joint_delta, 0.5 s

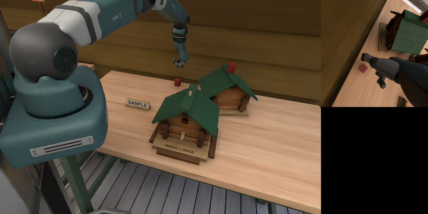R joints -41 71 44 65 99, 559 478 958, -32 51 -80, 42 -68 -60, 0, tips 79 69 83, 22 50 73, 6 34 82. Torso joints 752. Base. Camera 132 -428 1375, 30 76 -57, 93 -35 2

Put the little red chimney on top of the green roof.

R500495503502500500t500501500i500500501m500500500 T450
